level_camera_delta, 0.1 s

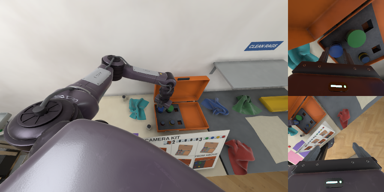R 462 197 25, 0 100 0, 85 0 -52, 110. L 130 656 355, 0 100 0, 80 0 -60, 44. Base. Head 32 54. Camera 734, 0 81 58, 100 0 0

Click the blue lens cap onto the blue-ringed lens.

R500500500500500500500 L500503497499500500488 B500500500 E499500
